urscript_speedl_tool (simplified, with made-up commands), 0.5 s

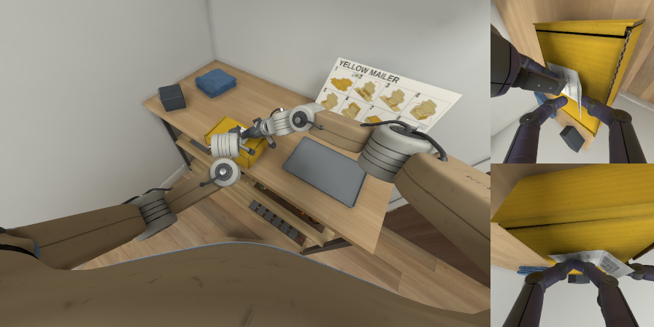R -1 515 482, -50 71 49, -70 0 -72, 0, tips 0 -4 144, 0 7 146. L -42 498 438, 4 69 72, -42 67 -62, 17, tips 0 19 146, 0 -15 146. Base. Head 5 57. Camera 602, 0 84 54, 100 0 0

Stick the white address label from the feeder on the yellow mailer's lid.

right: speedl(in_tool([0.000, 0.000, 0.000, 0.00, 0.00, 0.00]), a=5)
right: rq_move(255)
right: set_thumb([0.000, 0.000, 0.000])
right: set_index([0.000, 0.000, 0.000])
left: speedl(in_tool([0.000, 0.000, 0.000, 0.00, 0.00, 0.00]), a=5)
left: rq_move(224)
left: set_thumb([0.000, -0.007, 0.000])
left: set_index([0.000, 0.000, 0.000])
set_base([0.000, 0.000, 0.000])
set_head([0.00, 0.00])
